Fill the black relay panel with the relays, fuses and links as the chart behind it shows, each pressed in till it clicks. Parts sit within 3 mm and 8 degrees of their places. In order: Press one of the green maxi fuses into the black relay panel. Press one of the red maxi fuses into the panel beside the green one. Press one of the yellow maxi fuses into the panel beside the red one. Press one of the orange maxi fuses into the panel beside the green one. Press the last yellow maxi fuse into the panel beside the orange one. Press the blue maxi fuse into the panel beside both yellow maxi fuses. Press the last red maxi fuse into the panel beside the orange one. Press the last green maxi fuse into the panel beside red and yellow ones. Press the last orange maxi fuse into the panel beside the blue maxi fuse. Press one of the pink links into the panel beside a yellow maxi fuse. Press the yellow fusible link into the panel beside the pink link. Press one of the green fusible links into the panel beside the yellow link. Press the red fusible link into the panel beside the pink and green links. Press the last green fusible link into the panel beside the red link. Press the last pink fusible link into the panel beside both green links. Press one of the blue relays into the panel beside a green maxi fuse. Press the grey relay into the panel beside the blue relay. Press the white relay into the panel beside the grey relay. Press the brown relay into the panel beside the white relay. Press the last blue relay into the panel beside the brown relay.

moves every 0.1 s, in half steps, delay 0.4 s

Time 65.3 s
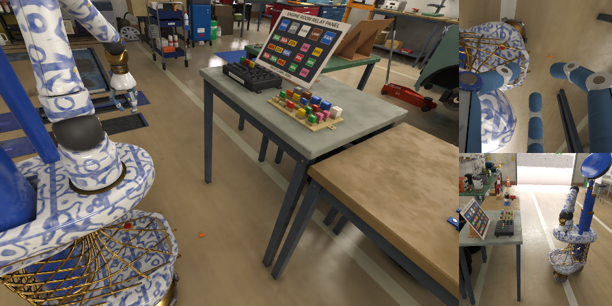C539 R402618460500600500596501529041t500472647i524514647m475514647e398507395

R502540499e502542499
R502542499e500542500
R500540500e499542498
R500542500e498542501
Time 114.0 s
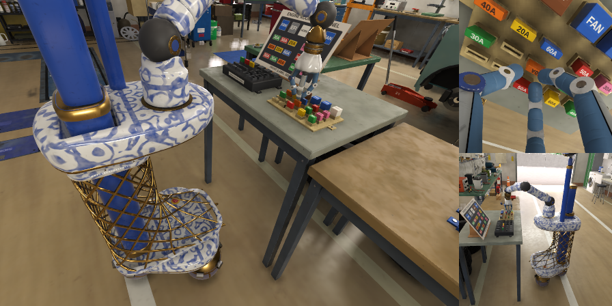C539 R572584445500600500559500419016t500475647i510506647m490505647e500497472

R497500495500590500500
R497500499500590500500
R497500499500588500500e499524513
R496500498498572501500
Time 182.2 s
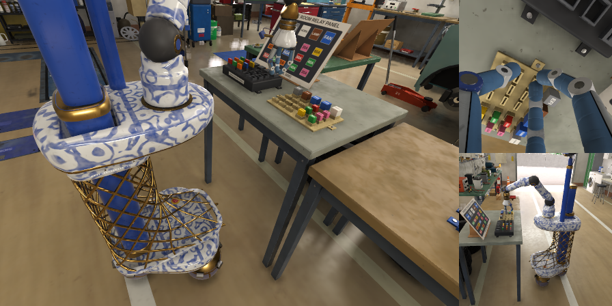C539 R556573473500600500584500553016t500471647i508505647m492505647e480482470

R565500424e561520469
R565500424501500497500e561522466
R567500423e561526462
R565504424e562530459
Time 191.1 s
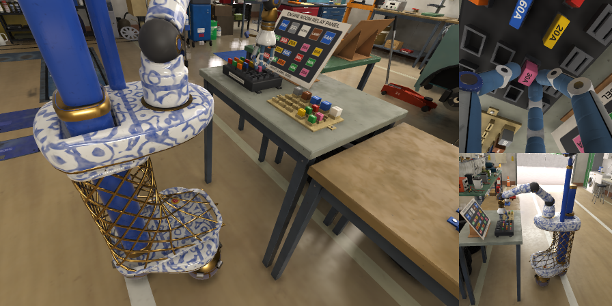C539 R543582513500600500585500553016t500472647i508505647m492505647e473493482

R524478433500500500500
R531490414e516478476
R534496403e520482476
R536498399e526482474
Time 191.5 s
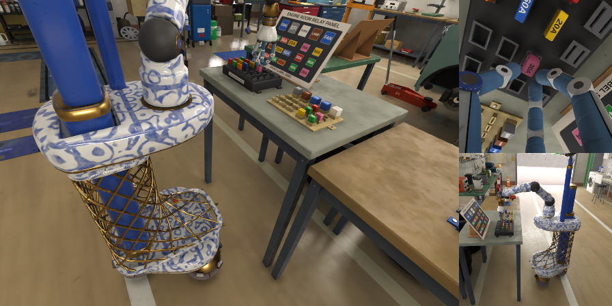C539 R544576511500600500585500553016t500472647i508505647m492505647e472491481

R537500397e531482474
R538500396e534486472
R537500397e536490470
R536498399499500498500e539492471
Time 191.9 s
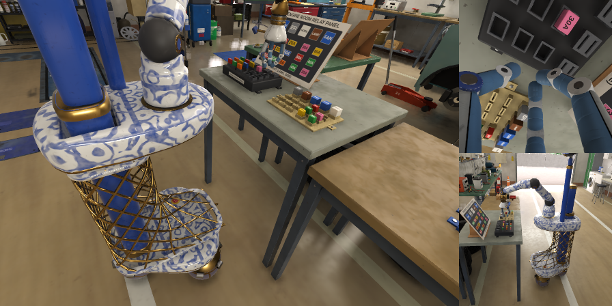C539 R549573496500600500585500553016t500472647i508505647m491505647e476486475

R536498399e540494470
R537500397e545498470
R538502396e548502468
R537504401e550504466
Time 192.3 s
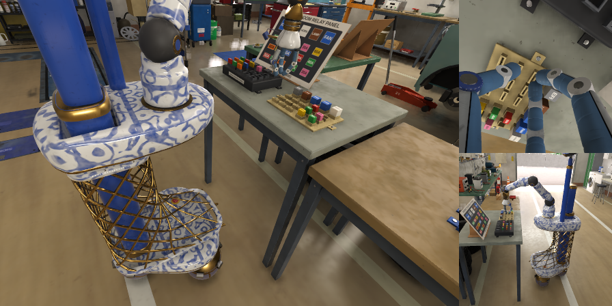C539 R558574474500600500585500553016t500472647i508505647m491505647e483482469

R534514408e549510469
R529528418e550516474
R519542441e542522483
R513550464
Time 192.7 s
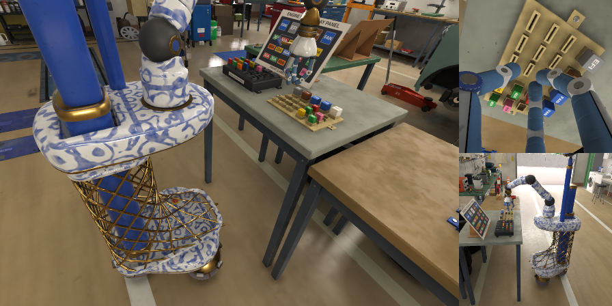C539 R567574448500600500585500553016t500472647i508505647m491505647e493482462

R506548487
R501542494
R499530498
R498520501
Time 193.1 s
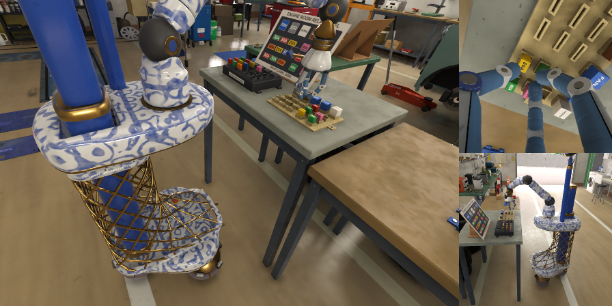C539 R574580431500600500585500553016t500472647i508505647m491505647e504485456

R499512503
hold
hold
hold
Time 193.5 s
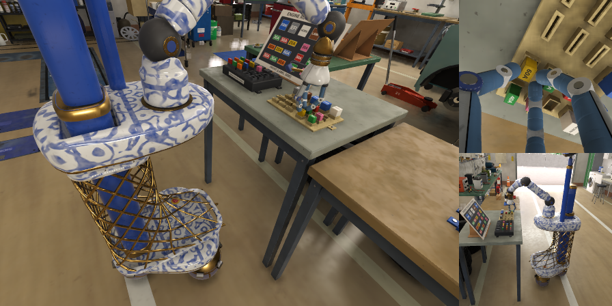C539 R575589429500600500585500553016t500472647i508505647m491505647e508489456

Rt500506500i496498500m505498500
hold
R499498498t500506500i496498500m505498500
Rt500506497i493496495m508495495
Rt500517492i480488484m520488484
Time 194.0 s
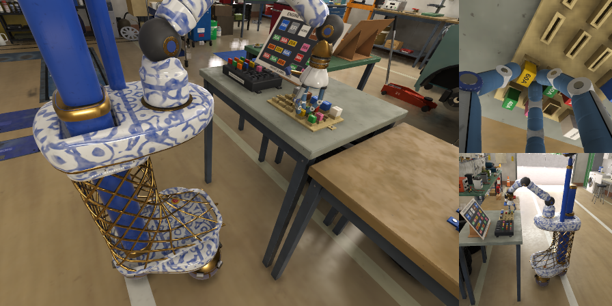C539 R575590429501600500585500553016t500472647i508505647m491505647e508489456

Rt500526485i470482471m530482470
Rt500528484i468482469m532482468
R500498500i468482470m532482469
R500490500m531482470
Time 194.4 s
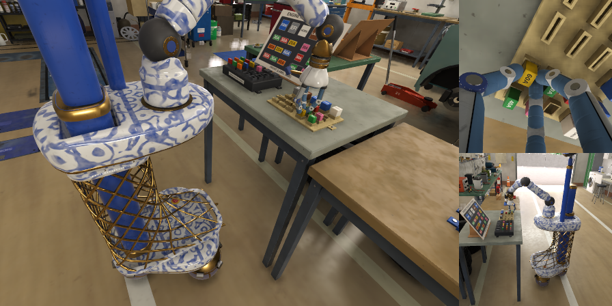C539 R575590429501600500585500553011t500475648i507504648m494504648e508489456

R500478500
R500460500
R499444503e478480499
R495430518e468474506
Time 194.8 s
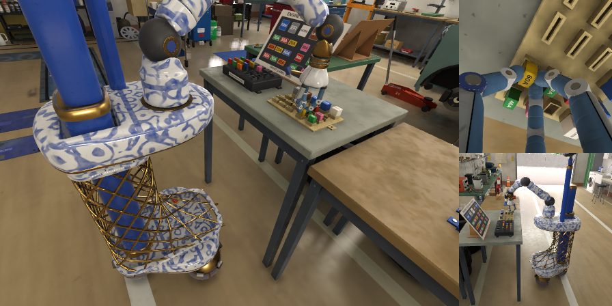C539 R574590429501600500585500553007t500477646i505503646m496503646e508489456

R487426536e459472509
R478442563e452476518
R471466586e450486526
R468484600e452494532
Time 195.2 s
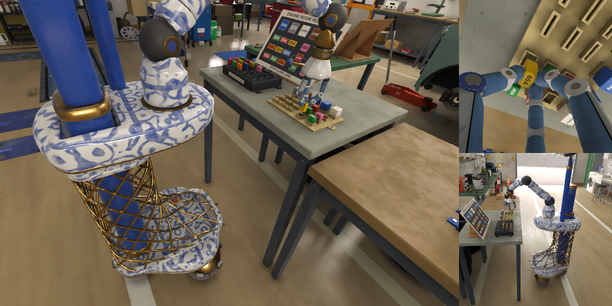C539 R574582429501600500585499553007t500477646i505503646m496503646e505486455

R468496600e456500532
R467500601e459502533
R465500602e461506532
R467500601e464508530
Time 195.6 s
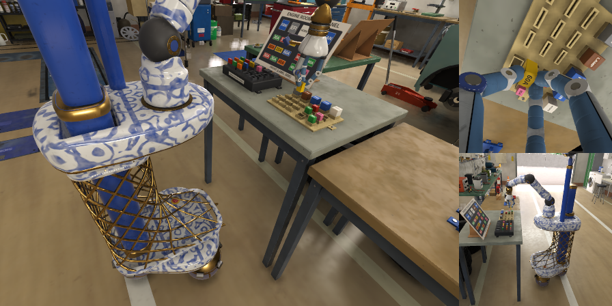C539 R570569442501600500585499553007t500477646i505503646m496503646e495480459

R467500601e467512530
R467500601501500502500
R467500601
R470506595
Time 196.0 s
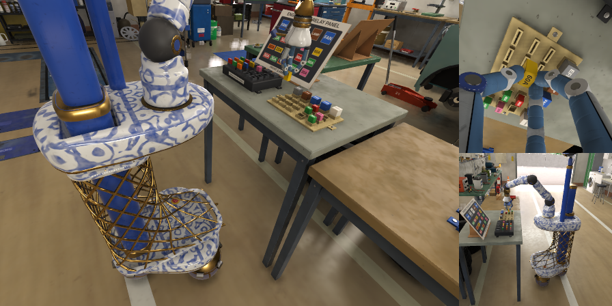C539 R562569464501600499585499553007t500477646i505503646m496503646e485481466

R471512586
R479522565e488524526
R484534543
R492534521
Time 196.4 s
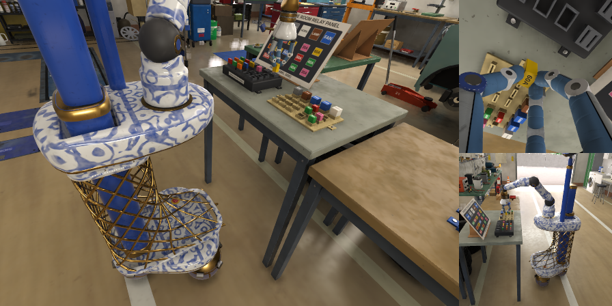C539 R556569484500600499585500553007t500477646i505503646m496503646e478484473

R499526506
R502514499
hold
hold
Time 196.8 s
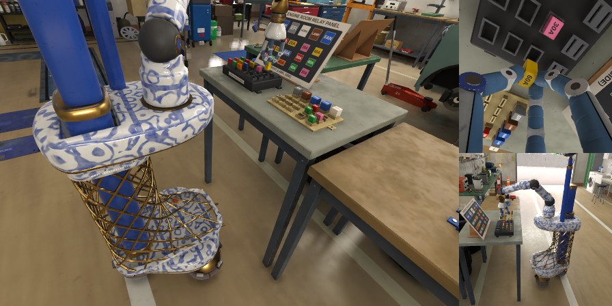C539 R549574501500600499585500553007t500477646i505503646m496503646e475489478

hold
R500506500
R500512500
R502514499
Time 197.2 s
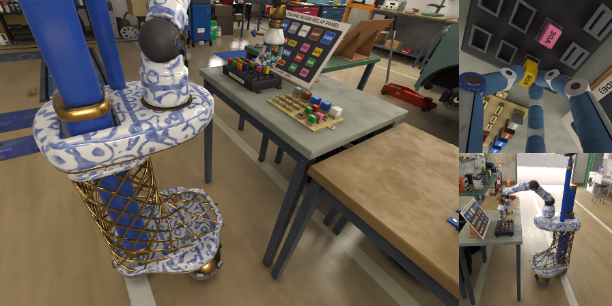C539 R549577502500600500585500553007t500477646i505503646m496503646e476490479

R502514499
R500516500
R500522500t500527486
R500524500
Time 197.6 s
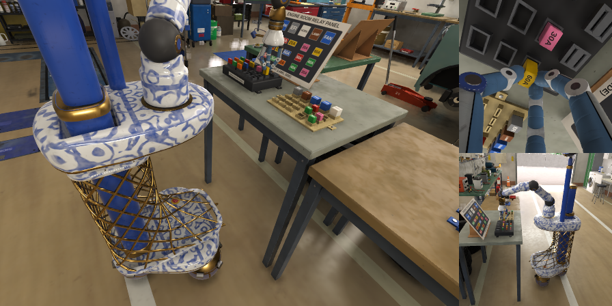C539 R549579502500600500585500553007t500477646i505503646m496503646e476490480

R499526498
R499522498
R500518500
R500510500
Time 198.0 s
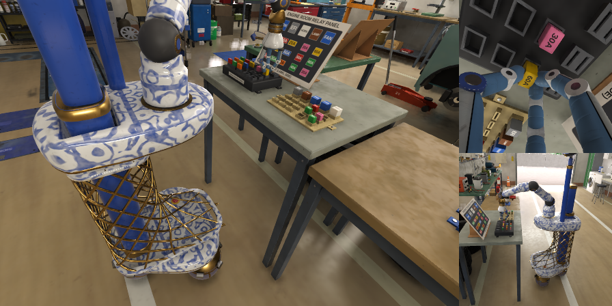C539 R549582502500600500585500553007t500478645i505503646m496503646e477491480

R500502500
R500500500
hold
hold
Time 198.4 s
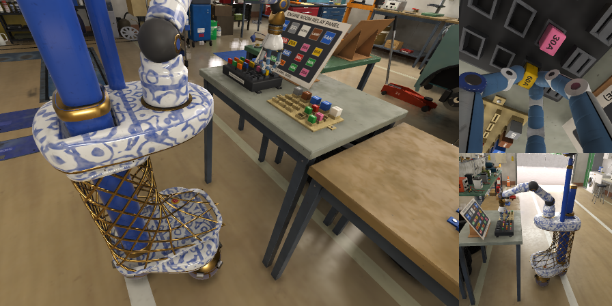C539 R549583502500600500585500553006t500478645i505503645m496503646e477492480

R502498499t500522489i474485478m526484477
R503496501t500516493i480488485m520488485
R503496501t500511496i485491491m515491490
Rt500509497i488493493m511493493
Rt500507497i490495494m509494494
Rt500506497i492496495m507495495
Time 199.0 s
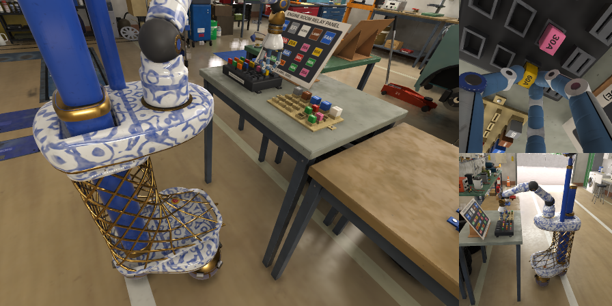C539 R549582502500600500585500553007t500477646i505503646m496503646e477492480

Rt500499500i501501500m499500500
Rt500498500
Rm499501500
Rt500498500i501501500m499501500
hold
Rm499500500
Rm499500500
hold
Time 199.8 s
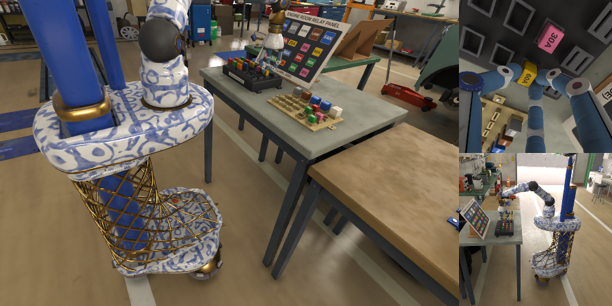C539 R550582503500600500585500553014t500473647i508504647m493504647e477491480

Rm499501500
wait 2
R500486500e496500500
R502470496e495494496
R509464480e500484488
R519464459e508480483
R530476434
R538488417
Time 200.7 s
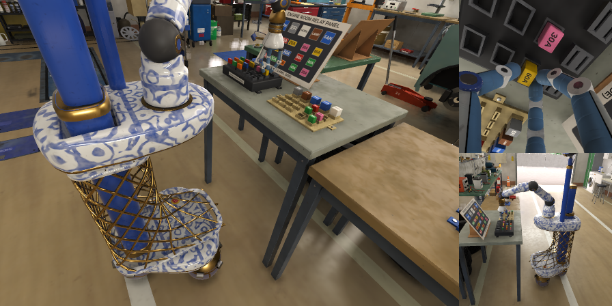C539 R550581502500600500585500553016t500472647i508505647m491505647e477491480

R541496408
R544498404e536492475
R544500401e539496476
R544500401e544498472
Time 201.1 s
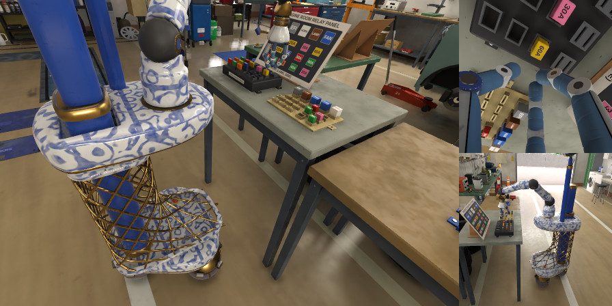C539 R554574494500600500585500553016t500472647i508505647m491505647e478487476

R544500404e545500470
R544500404e546502469
R544500404e548504468
R544504401499500498500e551508465
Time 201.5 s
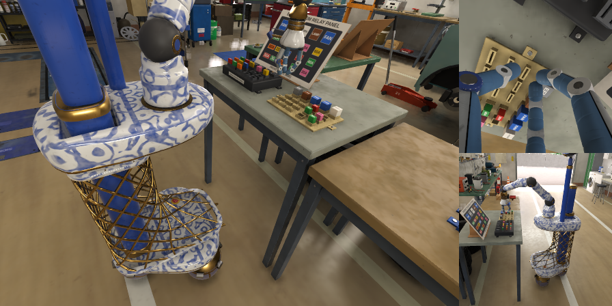C539 R562573476500600500585500553016t500472647i508505647m491505647e487485470

R543516410e551516468
R537528423e549520472
R525542446e540524482
R513550468e529524494
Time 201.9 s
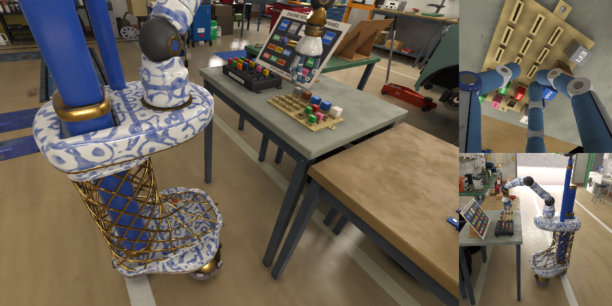C539 R573573452500600500585500553016t500472647i508505647m491505647e498486463

R505548485
R501542494
R499530498
R499522503
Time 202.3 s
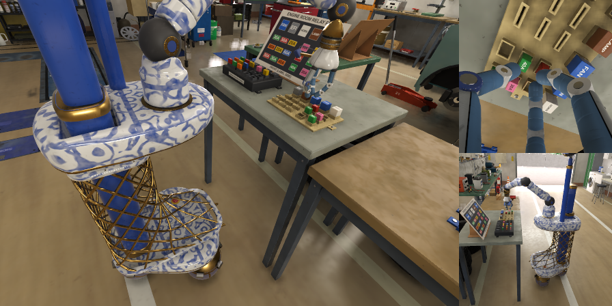C539 R581578437500600500585500553016t500472647i508505647m491505647e508490457

hold
R500502500
hold
hold
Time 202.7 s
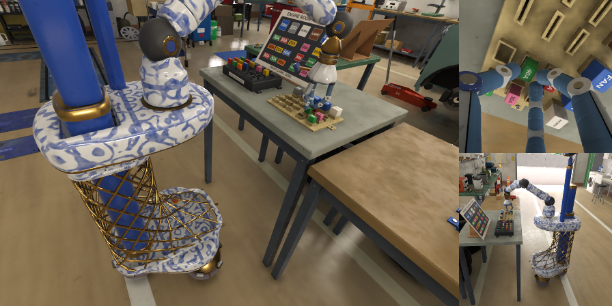C539 R582589434500600500585500553016t500472647i508505647m491505647e512494457

R499500498t500505500i495497500m505497500
hold
Rt500505500
Rt500506498i492496495m508495495
R500502500t500516493i480488484m521488484
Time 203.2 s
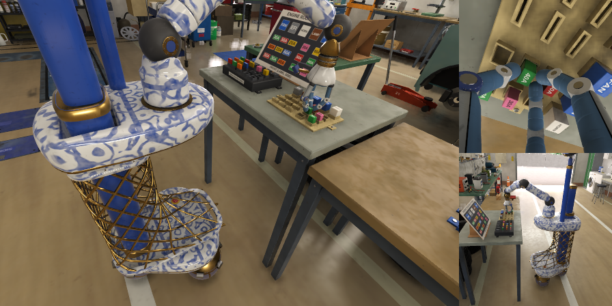C539 R582590434501600500585500553016t500472647i508505647m491505647e512494457

Rt500526486i469482471m531482471
Rt500528484i467482468m533481468
R500498500t500528484i467482468m533481468
R500488500t500528485
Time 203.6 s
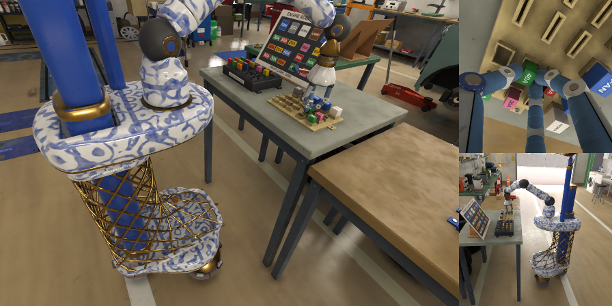C539 R582590434501600500585500553011t500475647i506503648m493504648e512494457

R500476500i468481469
R498460501
R498444504
R492432514e473474503
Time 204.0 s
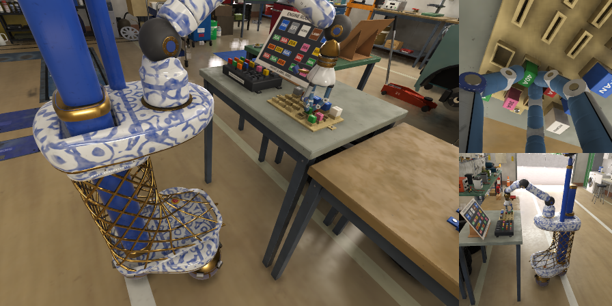C539 R582590434501600500585500553007t500477646i505503646m495503646e512494457

R483424529e461470510
R466440555e450470517
R452462575e440472525
R447484585e442480532
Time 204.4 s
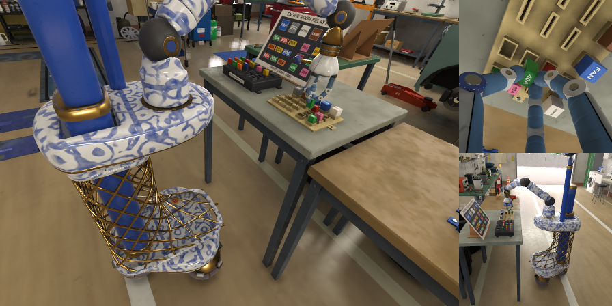C539 R582580434501600500585499553007t500477646i505503646m495503646e509490456

R446496591e442486532
R446500591e445492530
R445500589e446494527
R445500586e449496525
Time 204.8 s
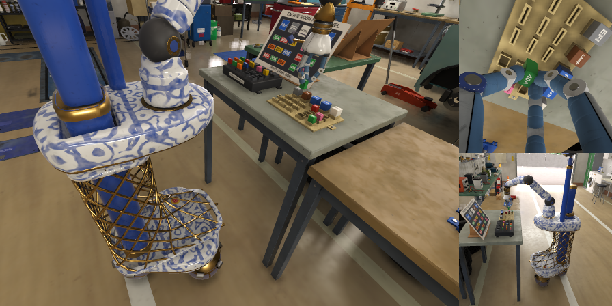C539 R573569447501600500585499553007t500477646i505503646m495503646e498484460

R445500586e451498524
R445500589e453500523
R445500589e454504521
R449506584e462508519
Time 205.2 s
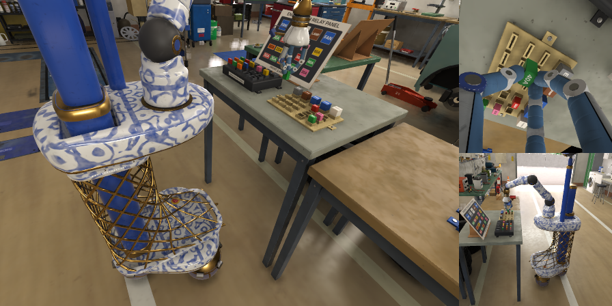C539 R563569465501600500585499553007t500477646i505503646m495503646e485481467

R453512576501500502500e469512519
R465522557e479514520
R477532538
R488534519
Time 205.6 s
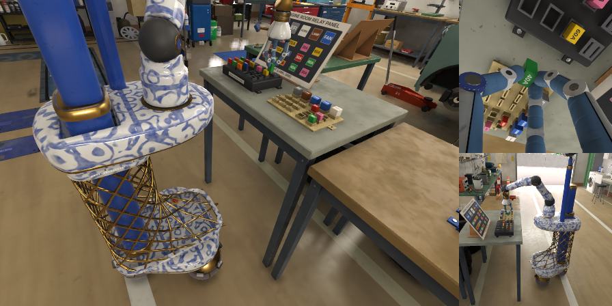C539 R549569486501600500585499553007t500477646i505503646m495503646e474481472

R496528505
R499514498
hold
hold
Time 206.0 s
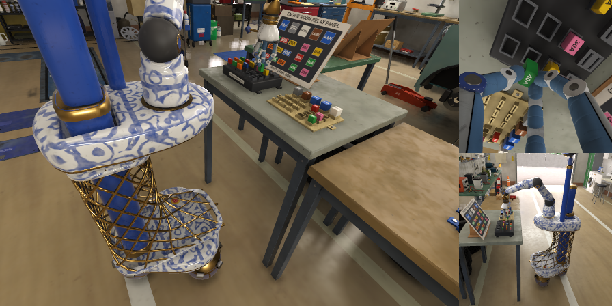C539 R542575497500600500585500553007t500477646i505503646m495503646e469484476

R503504501500498500500
R503510501
R502514499
R500516500
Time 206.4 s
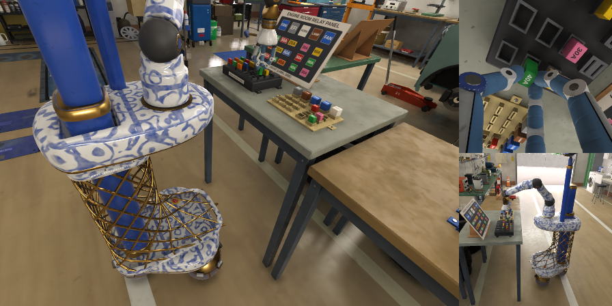C539 R541577497500600500585500553007t500477646i505503646m495503646e469485477

R500518500
R500520500
R500524500
R500526500
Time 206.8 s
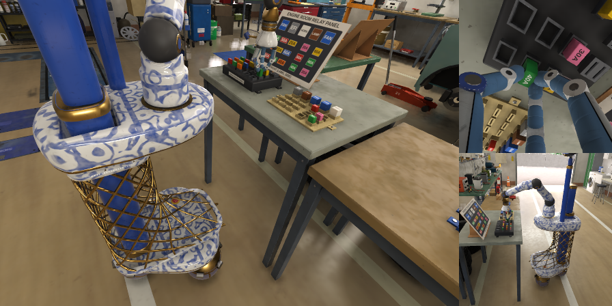C539 R542580498500600500584500554007t500477646i505503646m495503646e470486477

R500520500
hold
R500510500
R500500500
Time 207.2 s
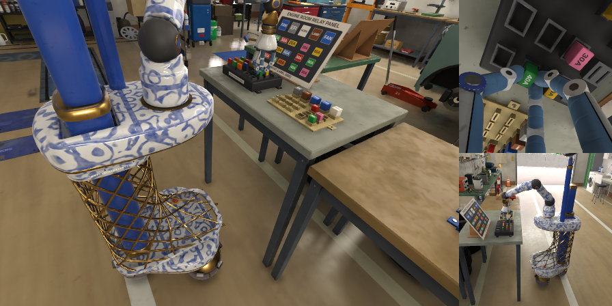C539 R542582498500600500584500554006t500477646i505503646m495503646e471487478

R500500500
hold
hold
R502498499t500522490i473484477m528484477
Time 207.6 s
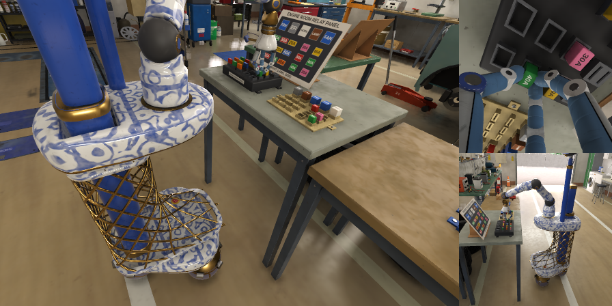C539 R542582498500600500584500554006t500477645i505503646m495503646e471487478

R503496501t500516493i479488484m521488484
Rt500512495i484491489m516491489
Rt500509497i487493492m513493492
R500496500t500508498i490494494m510494494
Rt500506498i491495495m509495495
Rt500499500i501501500m499501500
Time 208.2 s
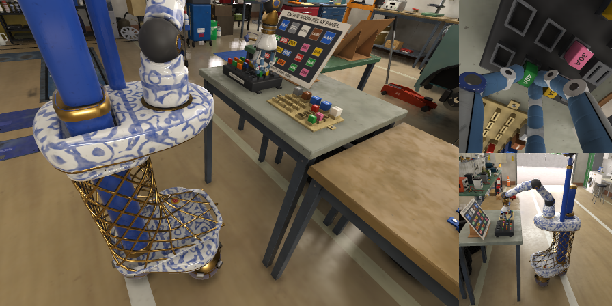C539 R542582498500600500584500554008t500476646i505503646m495503647e471487478

hold
Rt500498500
Ri501501500m499501500
R500500500t500498500
hold
Ri501500500m499501500
hold
Ri501500500
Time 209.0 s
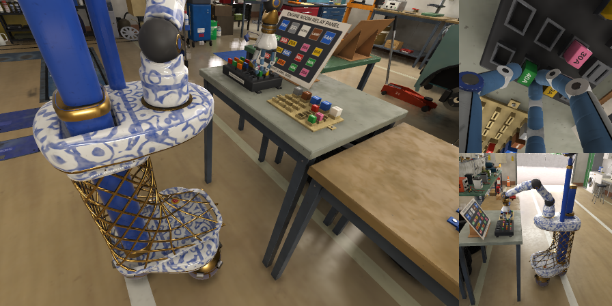C539 R542582498500600500584500554015t500472647i508505647m492505648e471486478

Ri501501500m499500500
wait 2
R502486499e496500500
R504470495e495494496
R513464483
R527466464
R545478444
R555490430
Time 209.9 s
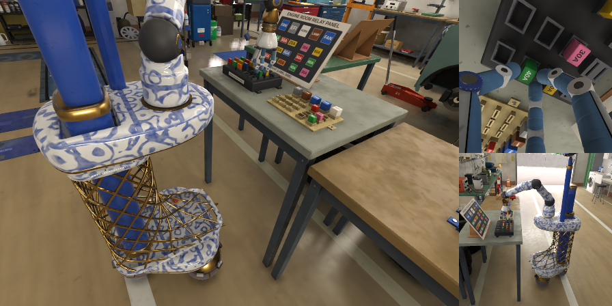C539 R542580498500600500584500554017t500471647i509505647m491505648e470486478

R563496420e551504484
R566498416e556508484
R566500416e558510480
R566500416e561510476
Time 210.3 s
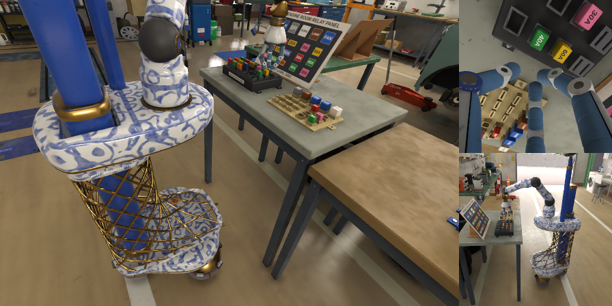C539 R550574488500600500584500554017t500471647i509505647m491505648e474483474

R566500416e562512475
R566500416e563516472
R567502415e564520467
R566504416e563522465
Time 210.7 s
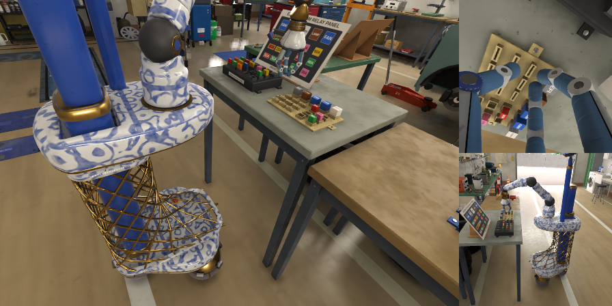C539 R562573473500600500584500554017t500471647i509505647m491505648e486485470

R560516422e561526466
R551530435e555530470
R539542452e541532479
R522550472e527528490
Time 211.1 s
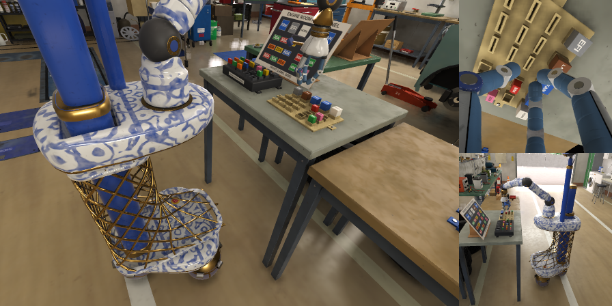C539 R579574452500600500584501554017t500471647i509505647m491505648e500488464

R509548487e516522499
R502540496
R498532501
R498522501
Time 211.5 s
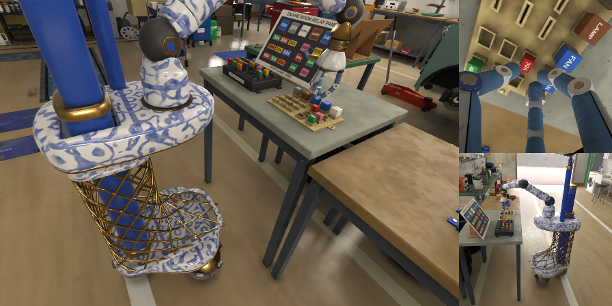C539 R589580440499600500584501554017t500471647i509505647m491505648e513495457

R500510500
R500502500
hold
hold
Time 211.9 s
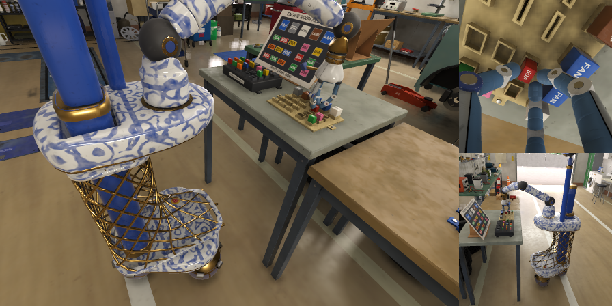C539 R590589439500600500584500554017t500471647i509505647m491505648e516499457

R500500500t500504500i496498499m504498499
Rt500506500i494497499m506497499
R499500498t500506499
Rt500505498i494496496m507496496
Rt500516492i481489485m519489485
Rt500525487i471483473m530483473
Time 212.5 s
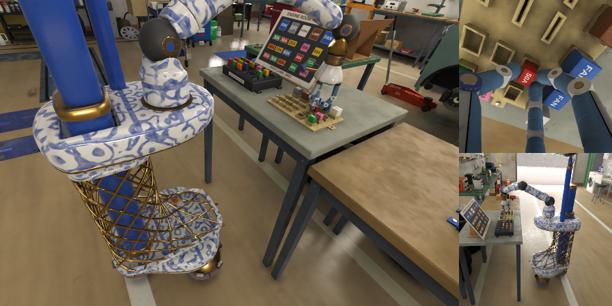C539 R590590439500600500584500554016t500472647i509505647m491505647e516500457

Rt500528485i468482470m532482469
R500498500
R500488500
R500476500
